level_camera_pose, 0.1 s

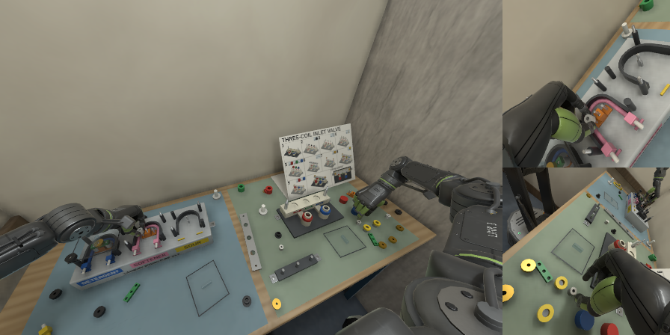R 444 554 409, 0 100 -1, -93 0 -37, 14, tips 15 26 124, 15 67 126, 7 43 74, -10 40 66, -21 39 60. L -378 512 319, 0 100 0, 0 0 -100, 2, tips 15 -35 124, 16 -60 125, 6 -45 63, -11 -43 56, -22 -42 51. Base. Camera 1454, 0 61 79, 100 0 0
R611639352500600499407500463014t500500500i500500500m500500500r500500500l500500500 L406628330500600500500500400002t500500500i500500500m500500500r500500500l500500500 B500500500

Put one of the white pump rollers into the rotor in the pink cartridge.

R611640352500600499407500463014t501500500 L406629330500600500500500400000t501488496i502511497l501500500
